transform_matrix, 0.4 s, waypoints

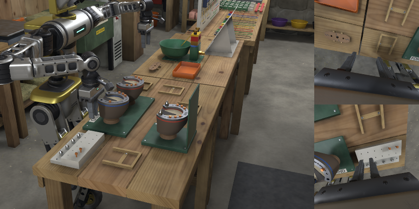R 319 -345 1005, 0 0 -100, -5 -100 0, 17. L 300 390 1063, 0 0 -100, -7 -100 0, 60. Base. Camera 864 -1457 1653, -23 87 -44, 96 27 2
right matrix: 0.999 -0.047 0.002 0.319 -0.047 -0.999 0.003 -0.345 0.002 -0.003 -1.000 1.005; gripper: 0.017
left matrix: 0.998 -0.071 0.000 0.300 -0.071 -0.998 0.002 0.390 0.000 -0.002 -1.000 1.063; gripper: 0.060
base: 0.000 0.000 0.000

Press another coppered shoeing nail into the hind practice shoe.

right matrix: 0.999 -0.045 0.002 0.311 -0.045 -0.999 -0.001 -0.432 0.002 0.001 -1.000 0.953
left matrix: 0.997 -0.071 0.000 0.300 -0.071 -0.997 0.003 0.390 0.000 -0.003 -1.000 1.063
